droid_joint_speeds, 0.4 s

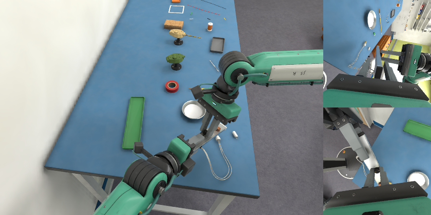R joints 94 32 -94 91 -70 74 -36, 608 -68 177, -12 35 -93, 99 5 -11, 16. L joints 76 42 -84 110 -87 28 -107, 584 -9 185, 23 -86 -45, 11 -44 89, 40. Torso joints 599. Camera 378 207 727, 54 -29 -79, -51 -86 -3

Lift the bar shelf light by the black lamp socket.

[0.00, 0.00, 0.00, 0.00, 0.00, 0.00, 0.00, 1.00, 0.00, 0.00, 0.00, 0.00, 0.00, 0.00, 0.00, 1.00, 0.000]
